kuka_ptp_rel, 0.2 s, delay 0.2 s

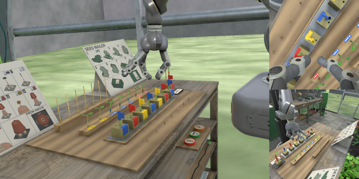R joints 13 29 -10 99 -5 58 -86, 598 -187 151, 7 4 -100, 74 67 8, 14, tips 0 -20 176, 30 123 159, 0 17 178, -30 123 158. Torso joints 813. Camera -17 679 381, 62 -74 -26, -78 -62 -8

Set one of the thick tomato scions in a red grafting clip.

PTP_REL {A1 -4.76, A2 2.19, A3 -5.74, A4 -2.49, A5 0.67, A6 1.55, A7 19.82}
GRIP(13.7)
